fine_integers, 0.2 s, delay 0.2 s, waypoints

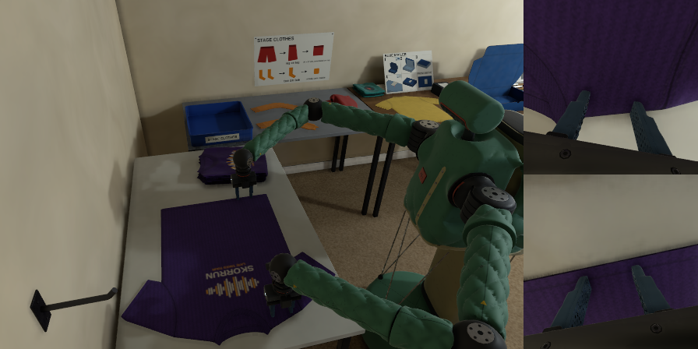R 880 -219 24, 0 0 -100, -98 -19 0, 52. L 759 398 25, 0 0 -100, -98 -19 0, 51. Base. Camera 856 1110 1068, -4 -82 -57, -100 4 0
88011,-21947,2388,24246,-19904,-4,5181,75935,39842,2517,-24278,19937,-39,5149,0,0,0

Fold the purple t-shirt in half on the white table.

88023,-21930,1587,24255,-19905,1,5181,75907,39807,1647,-24282,19938,-47,5149,-1,0,0
